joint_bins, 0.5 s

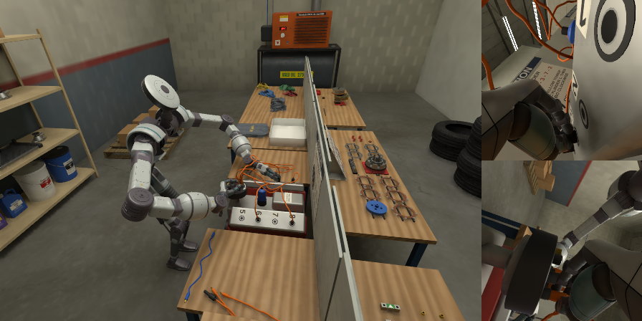R joints 105 71 -111 116 14 39 -27, 591 -134 166, 68 71 -17, -69 70 17, 5, tips 17 45 152, 35 70 156, 9 71 157. L joints 85 50 -92 101 -59 -30 87, 825 116 71, 88 -7 -48, -26 78 -58, 4, tips 22 -45 153, 37 -66 154, 9 -73 157. Torso joints 458. Base. Camera 889 -1418 1148, -18 84 -52, 98 18 -4

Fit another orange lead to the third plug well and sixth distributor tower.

133 143 125 137 120 133 135 54 125 86 145 132 155 135 130 155 137 132 141 122 148 135 121 120 82 124 171 142 131 101 134 130 100 136 127 128 128 128
